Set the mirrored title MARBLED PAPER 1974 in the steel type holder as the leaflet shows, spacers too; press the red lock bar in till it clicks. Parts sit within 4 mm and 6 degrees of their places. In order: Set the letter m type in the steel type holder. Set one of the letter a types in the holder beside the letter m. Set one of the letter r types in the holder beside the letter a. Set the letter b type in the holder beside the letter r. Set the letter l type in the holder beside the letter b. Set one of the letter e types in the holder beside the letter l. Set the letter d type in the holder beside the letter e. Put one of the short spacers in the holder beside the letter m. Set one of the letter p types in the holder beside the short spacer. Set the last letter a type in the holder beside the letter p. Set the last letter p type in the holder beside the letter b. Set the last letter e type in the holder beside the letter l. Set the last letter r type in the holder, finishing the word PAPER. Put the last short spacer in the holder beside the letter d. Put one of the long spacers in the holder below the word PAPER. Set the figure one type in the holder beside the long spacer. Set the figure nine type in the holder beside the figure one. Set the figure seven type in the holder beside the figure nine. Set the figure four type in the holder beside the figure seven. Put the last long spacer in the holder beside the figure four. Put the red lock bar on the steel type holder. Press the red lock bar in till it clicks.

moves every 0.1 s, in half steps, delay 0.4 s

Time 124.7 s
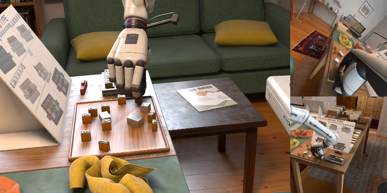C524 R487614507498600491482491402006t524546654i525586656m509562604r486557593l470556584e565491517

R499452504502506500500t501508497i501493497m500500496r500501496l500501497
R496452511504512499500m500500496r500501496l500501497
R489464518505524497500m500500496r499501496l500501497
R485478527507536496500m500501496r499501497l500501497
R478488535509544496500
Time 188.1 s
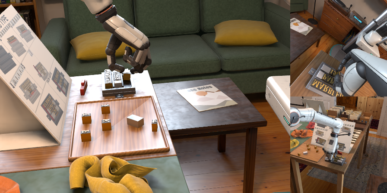C524 R477610543485599499599515506006t524547655i525585657m509564589r486561580l469559572e546506514

R502506510502500498500
R502506510499500506500t501507497i501495498
R504502507t501502499i501498499
Rt500499501i500500499
Rt501498501i500501500
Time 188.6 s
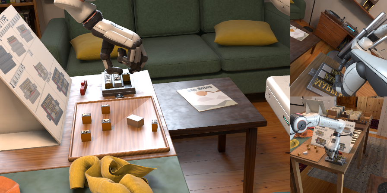C524 R476611544503600500600497507006t524547655i525584657m509564589r486561580l469559572e538517515

Rt500497501i499502500
Rt500496501i499503500
hold
Rt501496501
Rt501496501
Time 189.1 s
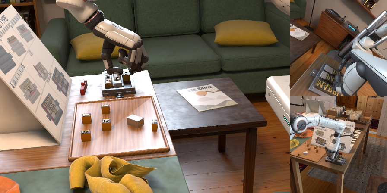C524 R476611546500600500600500507006t524547654i526585656m509564589r486561580l469559572e539516516

Rt501496501
hold
Rt500496502r501500500l499500500
hold
R502498498
R504484487500494500500r499500500l501500500
R509468474500488500500l501500500
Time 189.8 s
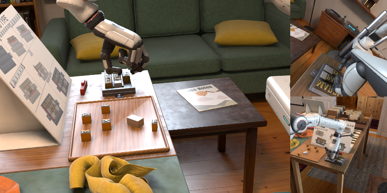C524 R476611546500600500600500507012t524543654i525588657m509564589r486561580l468559572e539516516

R515466454500476500500t500502500i500501500m500499505r499499502l501500502
R522476436500466500500t500504499m500499508r500495505l502496504
R528486415502458500500m500499508r500497509l501499506
R533490402502452500500m500500509r500499505l502497506
R534494397500450498500m500500508r500500503l501498504
R534496397500448498500m500499507r500500503l501499506
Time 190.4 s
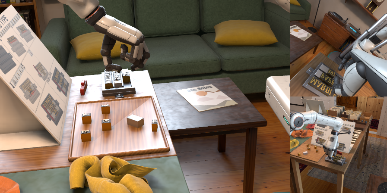C524 R478607540499600499599501517014t524540656i525588657m509563589r486561580l468559573e543510511

R534498397500448498500m500500503l500501504
R533498402500450500500m500500502r500500503l500501504
R535498399498448500500r500500503
R533498400498450498500
R533500400498450498500r500500502
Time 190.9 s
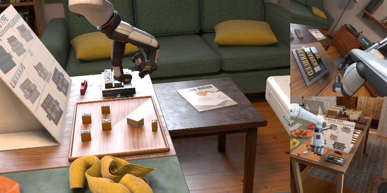C524 R486605514500600500581500559010t524544655i525589657m509562603r486557589l470555581e555496495

R533502402498450500500
R531506412498456500500
R526512427500462498500
R518516445498470498500
R512516459498480500500
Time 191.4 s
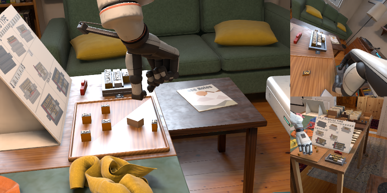C524 R494605486500600500543500590010t524544655i525589657m509562605r486558593l470556585e569488483

R509510476498488500500
R506504489498494500500
R504500497
R502500502498498500500
hold
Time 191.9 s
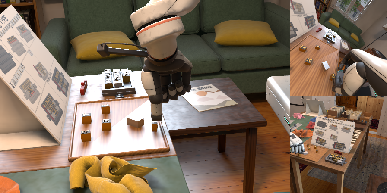C524 R500609466500600501511499599010t524544655i525589657m509562605r486557593l470556585e575487477

R500498502
hold
hold
hold
hold
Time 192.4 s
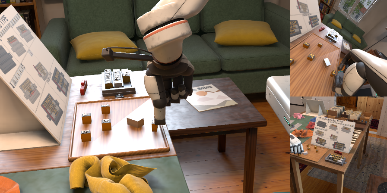C524 R501610464500600500507500600010t524544655i525589657m509562605r486557593l470556585e576486476

R501498504
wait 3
R491502504
R479506506
R479512506500502500500
R486516503
R495514503
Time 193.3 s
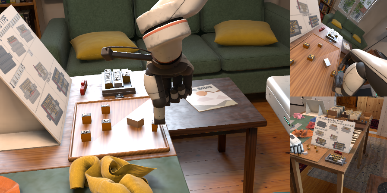C524 R501610465500600500507500600010t524544655i525589657m509562605r486557593l470556585e576486476

R500508502t500503500i500497500
Rt500505500i500495500
hold
R500498502t500503500i501495500
Rt500499499i500498499
